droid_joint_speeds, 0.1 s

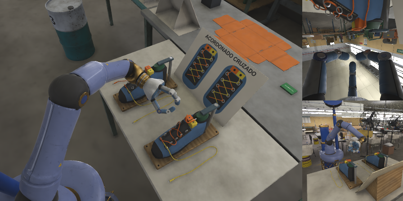R joints -28 38 8 88 -77 93 73, 592 59 238, 39 -89 -23, 81 21 55, 18, tips 0 -17 133, 15 8 132, -15 9 132. Torso joints 454. Base. Camera 279 -277 856, 31 53 -79, 86 -50 0

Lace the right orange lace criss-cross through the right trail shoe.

[-0.06, 0.54, -0.09, -0.68, 0.40, 0.30, 0.98, 0.87, 0.000, 0.000, 0.000, 0.000, 0.000, 0.000, 0.000, 0.000, 0.000, 0.000, 0.000, 0.000, 0.00]
